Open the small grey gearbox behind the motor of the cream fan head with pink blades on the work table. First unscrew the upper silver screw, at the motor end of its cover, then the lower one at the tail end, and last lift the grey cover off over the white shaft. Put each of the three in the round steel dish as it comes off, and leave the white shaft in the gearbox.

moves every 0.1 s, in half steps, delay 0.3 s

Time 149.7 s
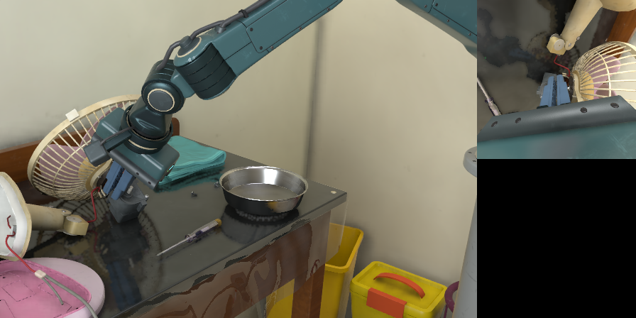C520 R459586456460582541421447529005

R498498504477548524509
hold
R499500502499504502500
hold
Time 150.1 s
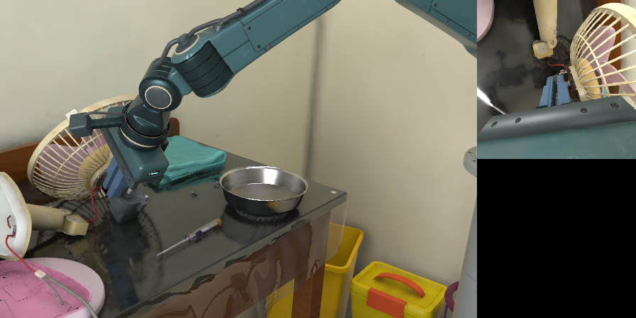C520 R458585456460582541461445574006

hold
R500500500500500500490
R500500500504494497500
R501502498517468484500
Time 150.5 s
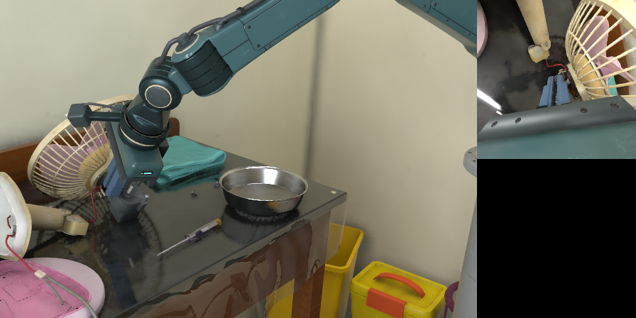C520 R458585457460582541465445576006

R504502497531438468500
R504504495537422460500
R504504495536424462500
R502502496524450474500
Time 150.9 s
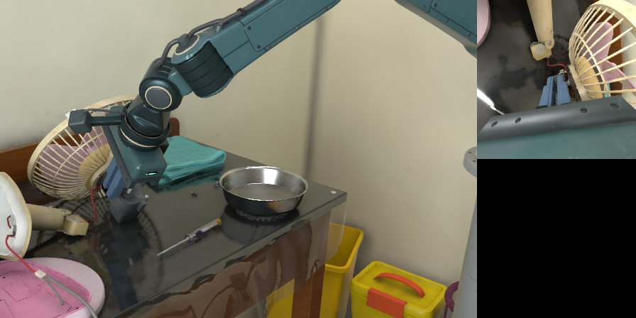C520 R458586456461582542444443559005

hold
R501500498501496498500
hold
hold
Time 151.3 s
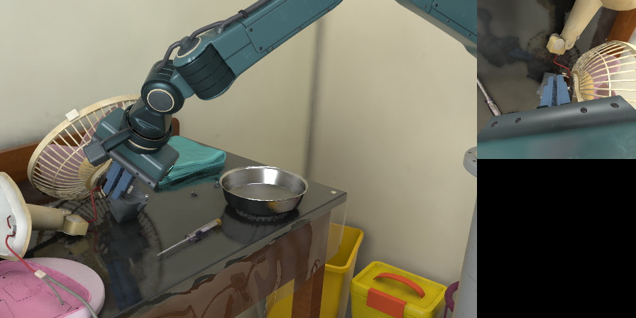C520 R459586456461582542418448524005

R500500500500500500509
R498500499496506503500
R497498501483532516500
R496498503470562530500
R497496505463578540500
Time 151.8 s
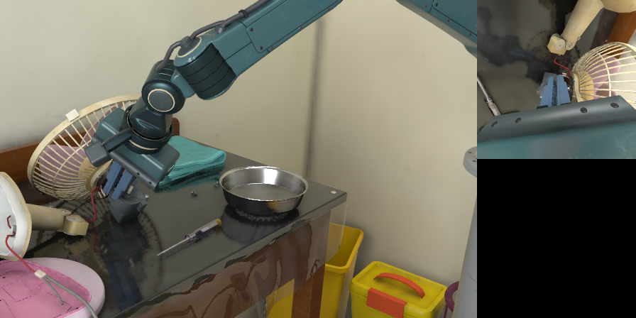C520 R459586456461582542419448526005

R497496505464576538509
R498498504477550524509
R499498502491520509509
hold
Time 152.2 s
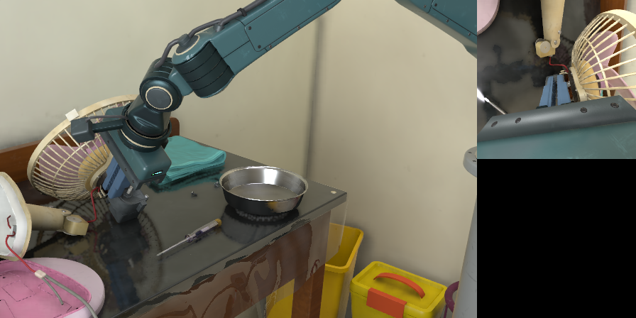C520 R458585456460582541456444570006

hold
R502500501500500500490
R502500501503496499500
R501502498516470485500
R502502496528442469500
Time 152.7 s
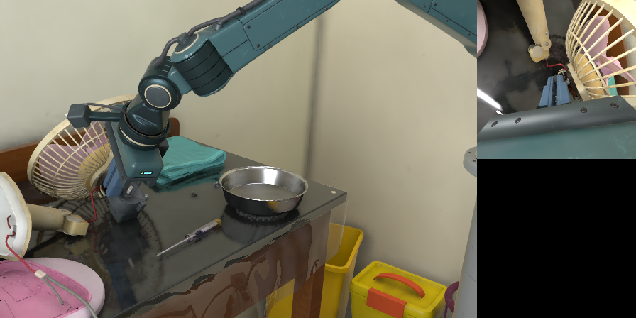C520 R458585457461582541465445576006

R502502496535428464500
R502502496533428465500
R502502496522454477500
R501500498509482491500
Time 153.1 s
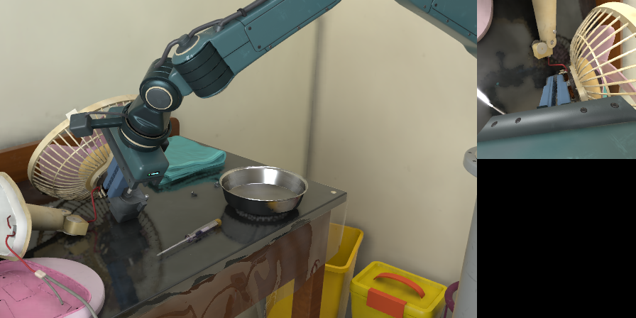C520 R459586456461582542439443555005

hold
hold
R500500500500500500509
R500500500496504503500
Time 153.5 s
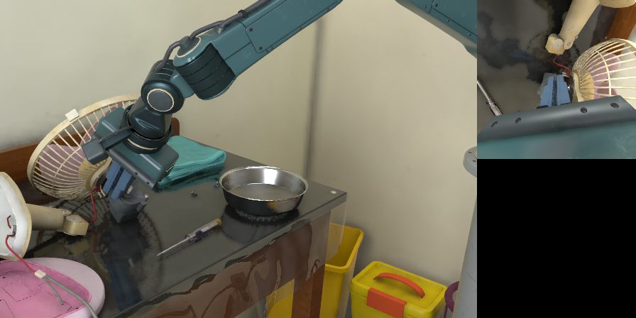C520 R459586456460582542420447528005

R497498501486530515500
R496498503473558529500
R496498503465572536509
R498496504465570536509
R498498504478546523509
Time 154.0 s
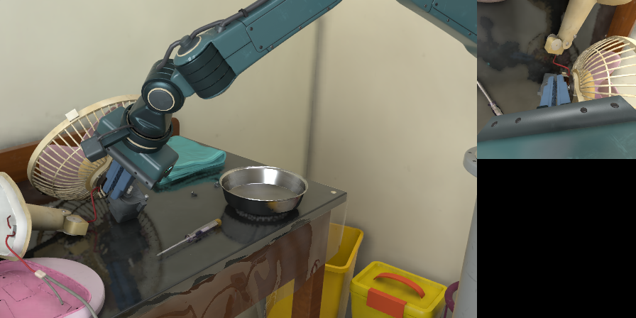C520 R459586456461582542429444543006

hold
hold
hold
R500500500500500500490
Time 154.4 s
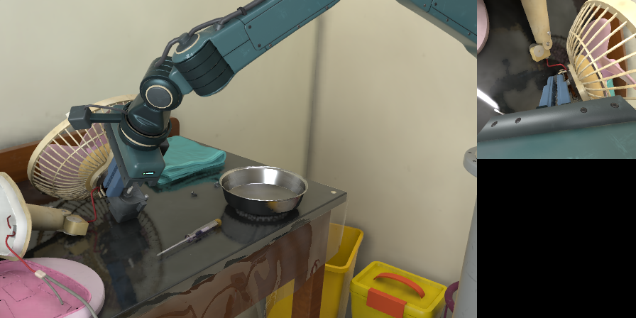C520 R458585456461582541465445576006

R500500500504496497500
R503502499516470485500
R504502497527442471500
R504504497536426462500
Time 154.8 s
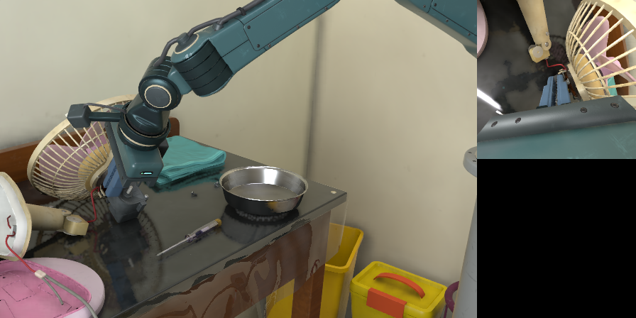C520 R458585456461582541464445576006

R502502496535428464500
R501502498522454477500
R501500498507482490500
hold
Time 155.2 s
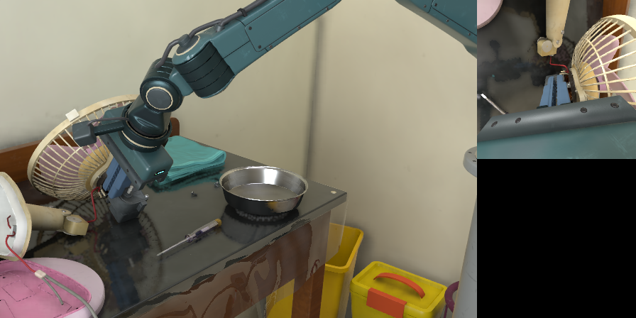C520 R459586456461582542428444542005

hold
R498500499500500500509
R498500499498504504500
R497498501486530515500
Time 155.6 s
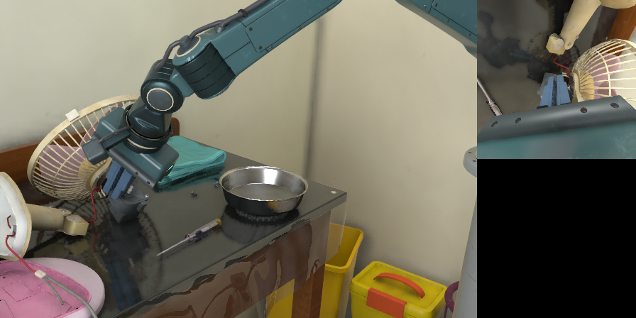C520 R459586456461582541420448528005

R496498503473558529500
R497496505464574538509
R497496505466570537509
R500498504478546523509
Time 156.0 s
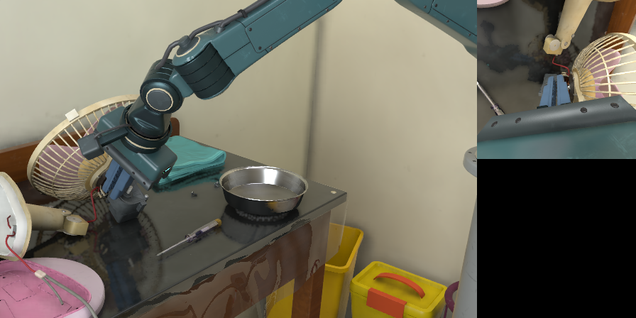C520 R458586456461582542433444549006

R499500502491518509509
hold
hold
R502500501500500500490
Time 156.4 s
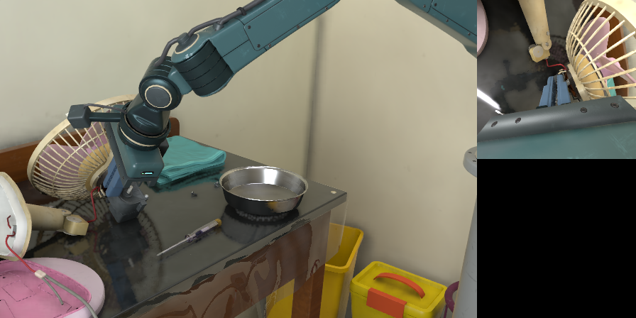C520 R458585456460582541465445576006

R502500501504496497500
R503502499517470484500
R502502496531440468500
R503504495537424460500
R503504495534424461500
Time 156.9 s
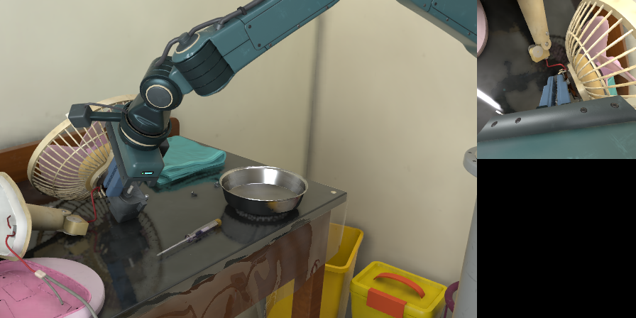C520 R458585456460582542456443570005

R502502496523450476500
hold
hold
hold
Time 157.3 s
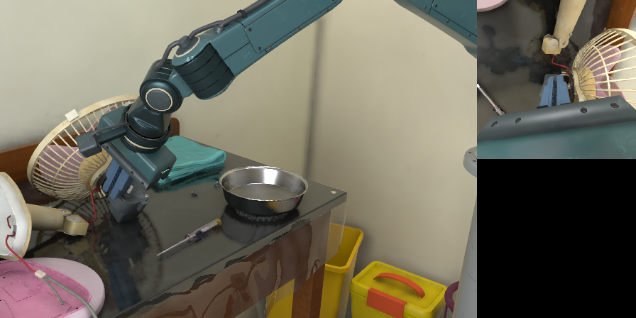C520 R459586456461582542420447529005

R499500497500500500509
R498500499496504503500
R497498501483530516500
R498498504470560530509
R497496505464576538509
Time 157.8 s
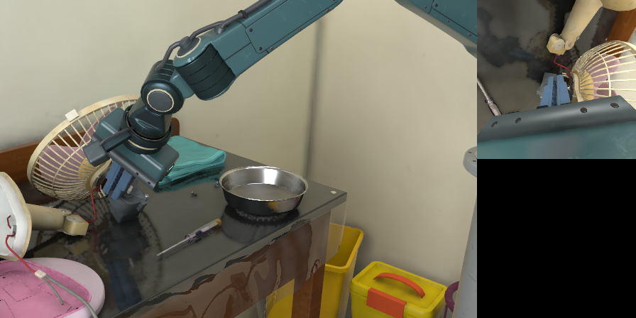C520 R459586456461582542419448526005

R497498505465574536509
R498498504477550524509
R498500504491520509509
hold
